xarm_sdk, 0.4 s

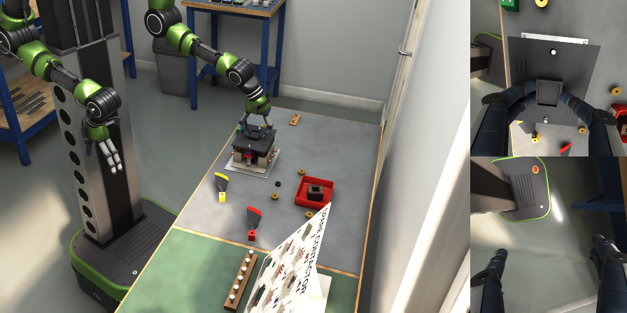R 175 -201 888, 4 -1 -100, 100 -5 4, 126, tips 0 -75 146, 12 74 147, -12 74 147. L 451 260 868, -4 -3 -100, 95 31 -5, 32, tips 0 25 144, 12 -25 146, -12 -25 146. Base. Camera 1189 -873 1732, -48 66 -58, 80 60 2
right.set_servo_cartesian([175.1, -201.4, 887.7, 177.5, 0.7, 87.0])
right.set_gripper_position(850)
right.move_thumb(0.0, -74.9, 145.6)
right.move_index(11.5, 73.7, 146.7)
right.move_middle(-11.5, 73.7, 146.7)
left.set_servo_cartesian([450.6, 260.1, 867.9, -177.4, 0.7, 108.0])
left.set_gripper_position(218)
left.move_thumb(0.0, 24.6, 144.5)
left.move_index(11.5, -24.7, 146.4)
left.move_middle(-11.5, -24.9, 146.4)
base.move(0.0, 0.0, 0.0)

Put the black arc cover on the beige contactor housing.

right.set_servo_cartesian([175.1, -201.3, 887.8, 177.5, 0.8, 87.0])
right.move_index(11.5, 73.6, 146.8)
right.move_middle(-11.5, 73.6, 146.8)
left.set_servo_cartesian([451.5, 260.2, 856.4, -177.5, 0.7, 108.0])
left.set_gripper_position(117)
left.move_thumb(0.0, 7.5, 138.2)
left.move_index(11.5, -8.9, 141.5)
left.move_middle(-11.5, -10.9, 142.3)
base.move(0.0, 0.1, 0.0)
